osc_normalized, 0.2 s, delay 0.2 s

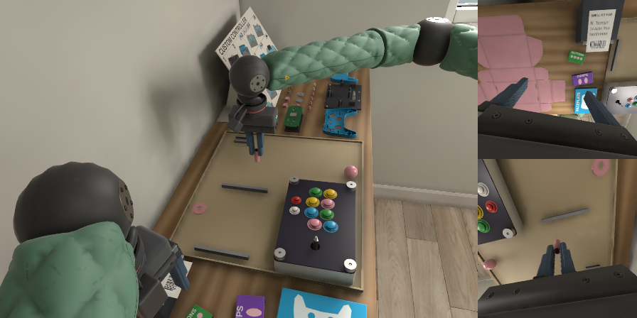R 872 -87 914, 1 0 -100, 96 28 1, 12. L 741 394 1043, 0 0 -100, 0 -100 0, 110. Base. Camera 514 461 1447, 46 -61 -65, -84 -52 -11

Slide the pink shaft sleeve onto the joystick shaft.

[-0.229, 0.164, 0.037, 0.000, 0.000, 0.000, 0.99, 0.000, 0.000, 0.000, 0.000, 0.000, 0.000, -1.00, 0.000, 0.000, 0.000]
